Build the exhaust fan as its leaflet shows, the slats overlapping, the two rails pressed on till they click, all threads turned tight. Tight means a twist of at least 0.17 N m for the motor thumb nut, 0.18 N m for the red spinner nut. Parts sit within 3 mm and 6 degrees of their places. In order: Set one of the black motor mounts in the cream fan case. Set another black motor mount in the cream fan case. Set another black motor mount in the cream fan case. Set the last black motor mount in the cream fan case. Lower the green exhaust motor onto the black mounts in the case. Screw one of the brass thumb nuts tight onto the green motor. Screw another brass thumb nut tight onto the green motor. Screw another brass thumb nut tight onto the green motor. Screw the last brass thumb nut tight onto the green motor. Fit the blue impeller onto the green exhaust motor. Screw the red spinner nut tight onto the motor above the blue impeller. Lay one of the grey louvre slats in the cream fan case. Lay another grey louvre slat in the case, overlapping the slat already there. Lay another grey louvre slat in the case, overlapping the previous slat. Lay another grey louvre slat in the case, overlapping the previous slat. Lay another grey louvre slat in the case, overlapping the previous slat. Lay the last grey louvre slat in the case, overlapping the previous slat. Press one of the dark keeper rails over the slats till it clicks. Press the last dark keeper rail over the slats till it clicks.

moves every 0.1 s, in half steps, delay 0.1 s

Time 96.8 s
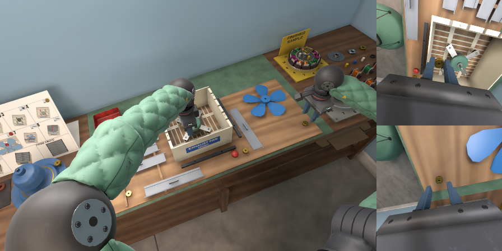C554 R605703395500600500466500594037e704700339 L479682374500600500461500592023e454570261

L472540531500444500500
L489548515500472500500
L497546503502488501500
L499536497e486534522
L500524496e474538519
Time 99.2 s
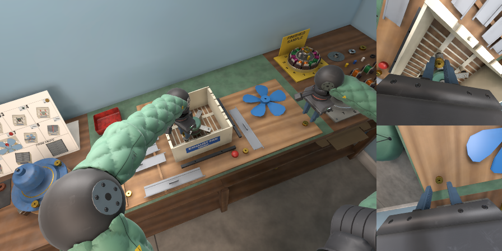C554 R605703395500600500466500594037e704700339 L474700381500600500431500572023e452582271

L502506496
L500506496
L499506497
L499506497
L499506497
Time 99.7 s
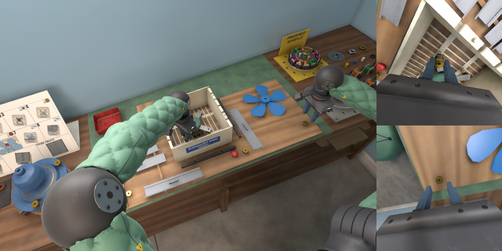C554 R605703395500600500466500594037e704700339 L474703381500600500431500572023e452583272

L499506497
L501496498
hold
hold
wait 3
L499496497500516500500
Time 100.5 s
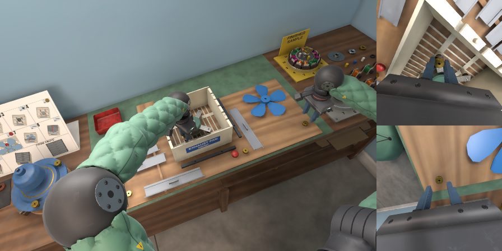C554 R605703395500600500466500594037e704700339 L474703381500600500431500572023e452584273

L499496497500536500500
L500496496500568500500
L502496496500596500500
L502496496500608500500
L501496498500608500500
